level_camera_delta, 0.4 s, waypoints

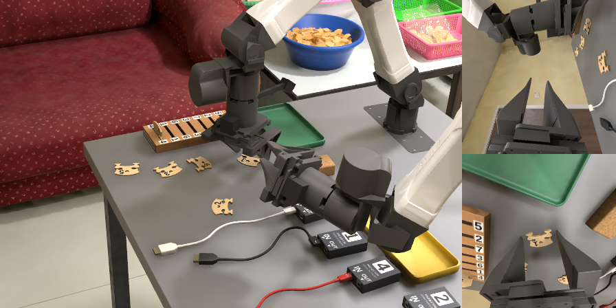R 60 783 1253, 0 100 0, 83 0 -56, 62. L 79 654 1043, -77 -13 63, -33 92 -20, 28. Camera 797, 1 53 85, 100 -2 0

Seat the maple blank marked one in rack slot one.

R500503500500500501485 L500501500500500500500
